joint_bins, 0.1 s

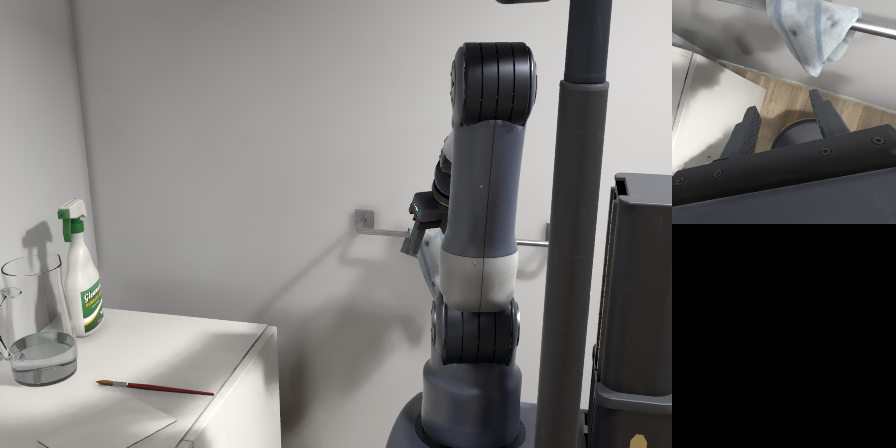R joints 79 -8 122 18 38 148, 165 -309 1026, 28 -44 -85, -85 -53 0, 57. Torso joints 468. Camera -31 1138 1554, 24 -92 -32, -97 -25 -1

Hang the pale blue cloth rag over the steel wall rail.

126 122 123 128 135 130 138 128
